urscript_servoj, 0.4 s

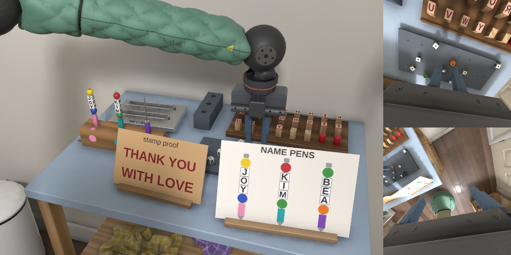R joints 121 50 -96 103 -67 102 -125, 718 -257 327, 0 0 -100, 0 -100 0, 110. L joints 111 29 -114 94 -73 76 -104, 830 82 65, 0 0 -100, 30 -95 0, 23. Torso joints 486. Camera 154 -184 553, 71 46 -54, 52 -85 -3
servoj([2.1063, 0.8687, -1.6823, 1.8009, -1.1716, 1.7779, -2.1873]) # right
rq_move(0) # right
servoj([1.9304, 0.5135, -1.9924, 1.6332, -1.2722, 1.3188, -1.8223]) # left
rq_move(202) # left
set_torso([0.486])

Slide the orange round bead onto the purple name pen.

servoj([2.1071, 0.8680, -1.6819, 1.8016, -1.1709, 1.7782, -2.1857]) # right
servoj([1.9041, 0.4827, -1.9907, 1.6095, -1.2836, 1.3053, -1.8569]) # left
